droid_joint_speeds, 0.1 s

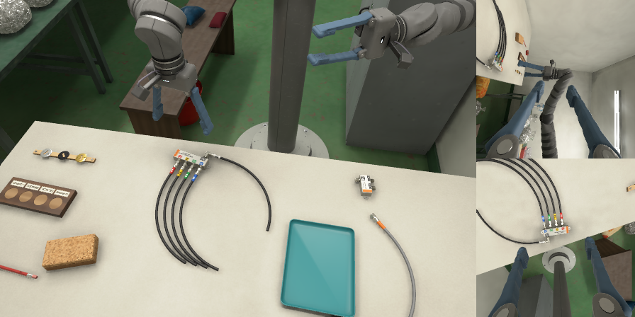R joints 73 25 -55 64 112 -134 -87, 668 -234 158, 1 0 -100, -24 -97 0, 124. L joints 51 56 -59 115 -47 13 21, 571 65 323, 47 -88 4, -3 3 100, 50. Camera 1228 13 753, -61 -13 -78, -16 99 -4

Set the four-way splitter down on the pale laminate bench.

done
